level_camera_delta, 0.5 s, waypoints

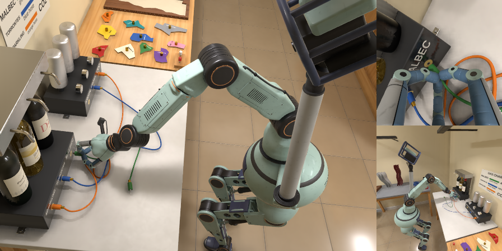R -260 1009 717, -74 65 13, 66 75 3, 3, tips 0 -8 129, 9 3 134, -10 3 134. Base. Camera 1831, 9 75 66, 99 -12 0

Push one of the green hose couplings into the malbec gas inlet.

R492500500500500500497t500501500i489496492m512496492 B500500500
